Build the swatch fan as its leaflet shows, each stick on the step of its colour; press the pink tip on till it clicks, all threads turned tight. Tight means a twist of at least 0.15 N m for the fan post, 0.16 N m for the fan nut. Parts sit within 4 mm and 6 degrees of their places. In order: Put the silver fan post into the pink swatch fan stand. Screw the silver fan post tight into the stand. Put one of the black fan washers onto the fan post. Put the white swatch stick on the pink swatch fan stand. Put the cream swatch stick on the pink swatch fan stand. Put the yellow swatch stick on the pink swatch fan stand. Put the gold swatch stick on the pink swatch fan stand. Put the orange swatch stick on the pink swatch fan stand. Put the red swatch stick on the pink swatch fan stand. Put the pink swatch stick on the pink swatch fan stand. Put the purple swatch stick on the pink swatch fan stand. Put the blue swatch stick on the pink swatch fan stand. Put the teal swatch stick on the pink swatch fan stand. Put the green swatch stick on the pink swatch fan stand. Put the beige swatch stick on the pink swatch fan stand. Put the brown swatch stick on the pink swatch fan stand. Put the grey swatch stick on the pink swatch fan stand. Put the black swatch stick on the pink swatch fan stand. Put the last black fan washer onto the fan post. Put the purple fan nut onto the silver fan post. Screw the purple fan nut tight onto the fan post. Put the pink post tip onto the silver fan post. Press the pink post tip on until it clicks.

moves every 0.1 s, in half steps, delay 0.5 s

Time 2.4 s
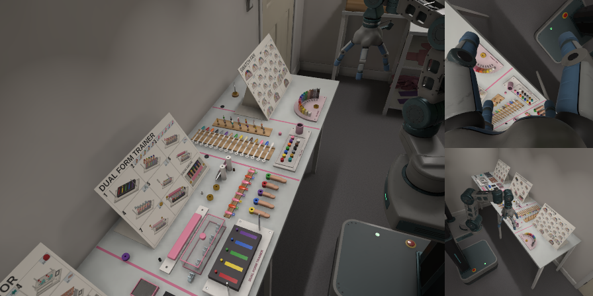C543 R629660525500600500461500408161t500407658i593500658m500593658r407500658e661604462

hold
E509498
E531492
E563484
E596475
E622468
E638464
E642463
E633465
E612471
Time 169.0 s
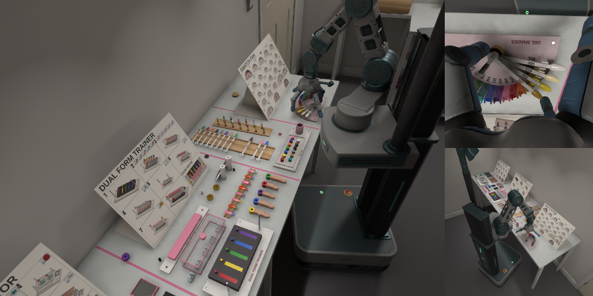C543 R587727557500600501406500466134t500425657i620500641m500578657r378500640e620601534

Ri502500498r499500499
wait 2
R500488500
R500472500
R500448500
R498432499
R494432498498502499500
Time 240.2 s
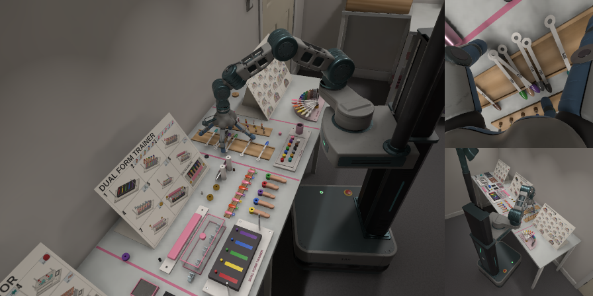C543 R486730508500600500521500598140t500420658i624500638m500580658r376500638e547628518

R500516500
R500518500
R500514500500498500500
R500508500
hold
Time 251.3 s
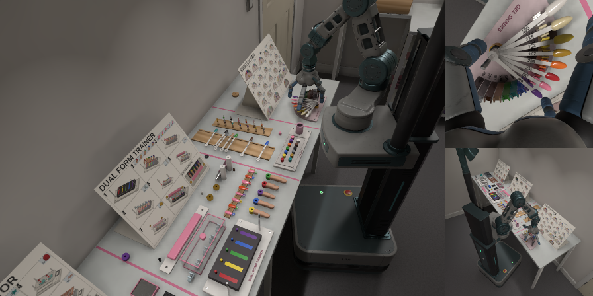C543 R588725569500600500410500544142t500420657i623500638m500580657r376500638e620602540

R487454484500510500500
R472470463498520499500
R456482445498530499500
R440490429500540497500
R431494417500546497500
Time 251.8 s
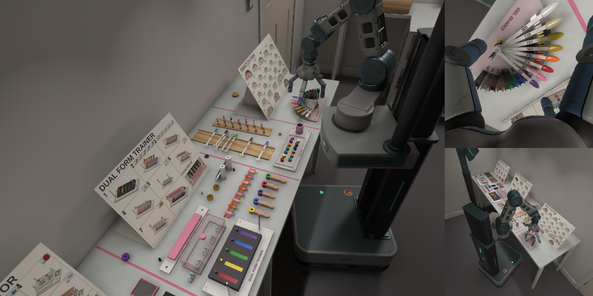C543 R588715569500600500410500544142t500420657i624500638m500580657r376500638e625599535

R429496413498550499500
R430496412498550499500e462506491
R428498411498550499500e455510491
R428500411500550497500e447510492
R426502414498550496500e440512492
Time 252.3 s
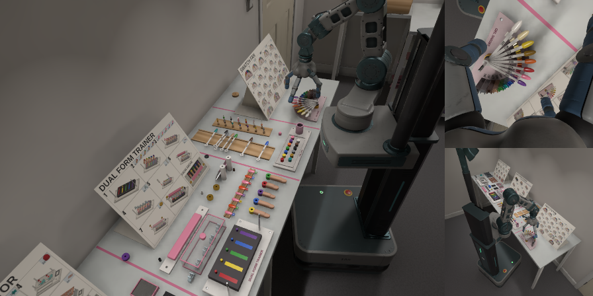C543 R579707557501600500422500563142t500420657i624500638m500580657r376500638e626596529

R429502413498550496500
R430506412500548497500
R429514413500548497500
R430522415498550499500
R432528416500550500500
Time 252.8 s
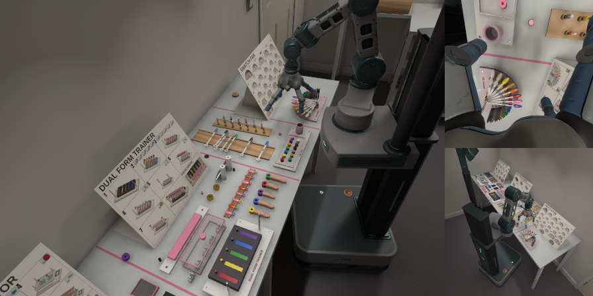C543 R560706533503600500459501591142t500420657i624500638m500580657r376500638e615597527

R437538422503546500500
R443546431503540500500
R454550443500534500500e445540471
R465550456499528502500
R477548469499520502500
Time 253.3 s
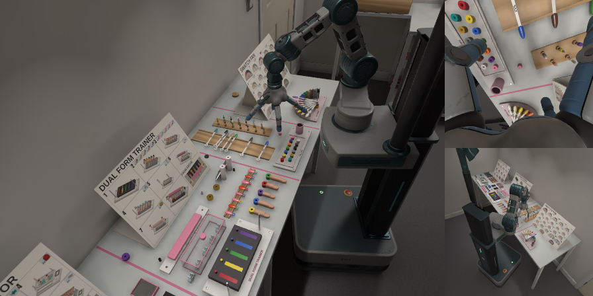C543 R541709510506600498504502600142t500420657i624500638m500580657r376500638e595602522

R482544480499512502500
R490532490500506503500
R498520496
R500510500500500500500
hold
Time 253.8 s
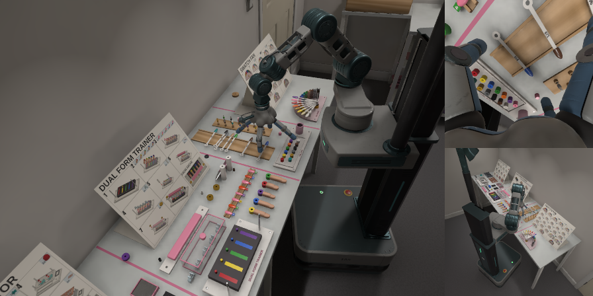C543 R528721492507600498538500592142t500420657i624500638m500580657r376500638e577612514

hold
hold
R502506501
R502514501
R501522498
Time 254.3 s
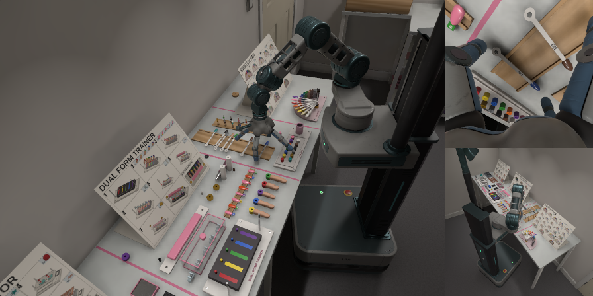C543 R525729489506600497544500590142t500420657i624500638m500580657r376500638e572617511

R501524498
R500520500
R499512502
hold
hold
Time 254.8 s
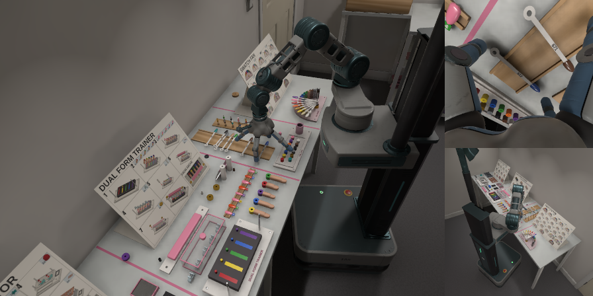C543 R526731489506600497544500590142t500420657i624500638m500580657r376500638e572617511

hold
Rt500505500m500494500
hold
Rt500505500
Rt500502500i500500501
Ri499500501r502500502
Rt500502500i498500502m500497500
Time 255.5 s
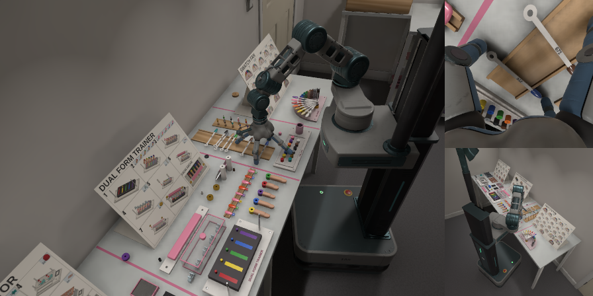C543 R525735489506600497544500590142t500420657i624500638m500580657r376500638e570619511

Ri497500503r503500503
Rr501500501
Rm500498501
hold
R500494500i501500499
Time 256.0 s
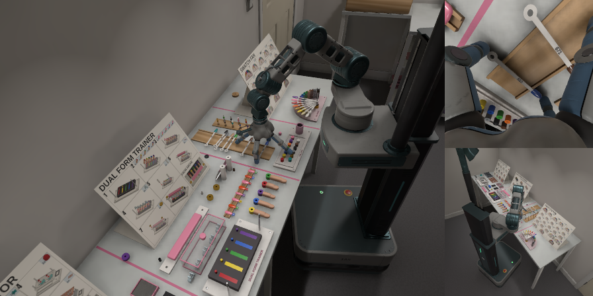C543 R526735489506600497544500590132t500424657i624500638m500576657r376500638e570619511

R500482500
R504464505500498500500
R511444512499494502500
R524432529499486502500
R537426548500478500500e567456530
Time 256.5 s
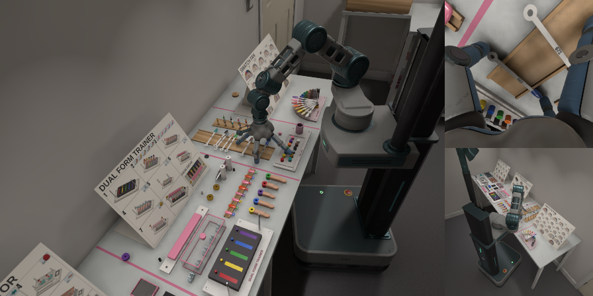C543 R526735489506600497544500590132t500425657i621500641m500576657r378500640e570619511

R548432563498470499500e576460534
R555442571497466500500
R561454577499462502500
R563466581502462501500
R566476583502462501500
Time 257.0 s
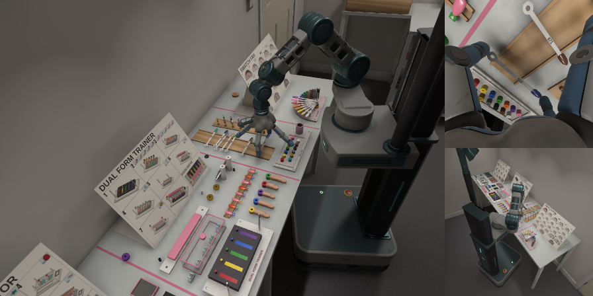C543 R528723493505600497539501592132t500425657i622500640m500576658r378500640e577612514

R566482583500460503500
R568488584500460503500
R568494584502462501500
R567498586502460501500
R567498586503460502500
